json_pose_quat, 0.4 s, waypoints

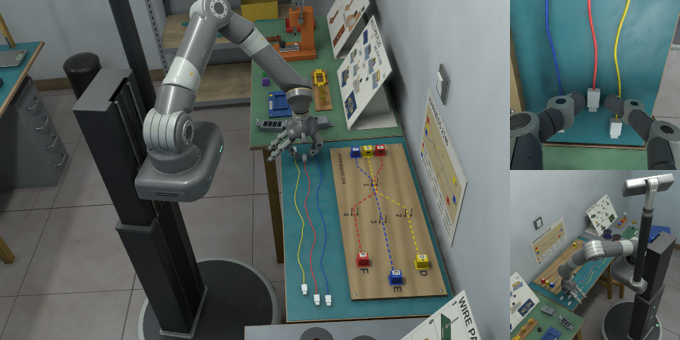R 375 377 836, 1 0 -100, -98 -19 -1, 23, tips 0 -24 176, 30 125 157, 0 22 178, -30 125 157. Base. Camera 620 -1050 2130, -22 70 -68, 97 20 -11
{"arm": {"position": [0.375, 0.377, 0.836], "rotation": [0.003, -0.770, 0.638, -0.002], "gripper": 0.023, "thumb": [0.000, -0.024, 0.176], "index": [0.030, 0.125, 0.157], "middle": [0.000, 0.022, 0.178], "ring": [-0.030, 0.125, 0.157]}, "base": [0.000, 0.000, 0.000]}

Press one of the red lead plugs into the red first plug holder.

{"arm": {"position": [0.376, 0.378, 0.820], "rotation": [0.004, -0.770, 0.637, -0.002], "thumb": [0.000, -0.025, 0.176]}}
